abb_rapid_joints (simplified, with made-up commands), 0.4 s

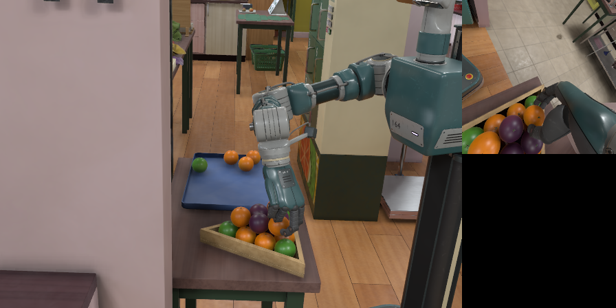R joints 76 6 -74 78 83 -85 -31, 506 137 855, 4 -31 -95, -17 93 -32, 37, tips 15 19 124, 24 71 126, 7 72 125, -10 43 56, -22 42 51. Torso joints 595. Camera 973 1044 1419, -33 -87 -37, -94 34 3
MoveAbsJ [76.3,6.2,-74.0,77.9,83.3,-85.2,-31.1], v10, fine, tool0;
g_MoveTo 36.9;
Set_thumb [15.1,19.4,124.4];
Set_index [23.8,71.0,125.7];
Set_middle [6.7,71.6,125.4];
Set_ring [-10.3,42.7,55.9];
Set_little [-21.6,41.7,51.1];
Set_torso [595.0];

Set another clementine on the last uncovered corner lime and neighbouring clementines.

MoveAbsJ [75.3,6.2,-74.5,77.7,82.5,-84.4,-31.4], v30, fine, tool0;
g_MoveTo 22.0;
Set_thumb [15.6,30.3,122.7];
Set_index [23.1,66.0,124.7];
Set_middle [6.5,65.7,123.8];
Set_ring [-10.5,43.0,55.6];
Set_little [-21.1,41.6,51.1];
